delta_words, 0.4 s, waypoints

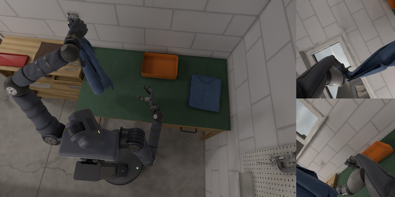R -45 1191 515, -87 9 48, 48 0 88, 70, tips 15 4 124, 21 89 126, 4 89 125, -13 89 122, -28 91 108. L -362 681 644, -65 26 71, -74 0 -68, 0, tips 16 -43 124, 22 -54 127, 4 -47 125, -13 -47 121, -27 -49 110. Base. Camera 2361, 0 93 36, 100 0 0

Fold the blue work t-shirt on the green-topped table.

R near 1 close 1t500500500i500500500m500500500r500500500l500499500 L left 5 away 2 ccw 12t506460474i496531484m502512492r500500500 B500500500
